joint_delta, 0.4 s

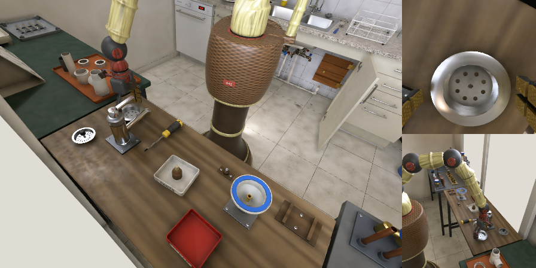R joints 35 44 28 82 1 26 -137, 530 -343 27, 0 0 -100, -98 -21 0, 128. Torso joints 387. Base. Camera 1030 178 621, -64 -23 -73, -40 91 6

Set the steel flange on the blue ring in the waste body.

R500504501497500498500496 B500500500
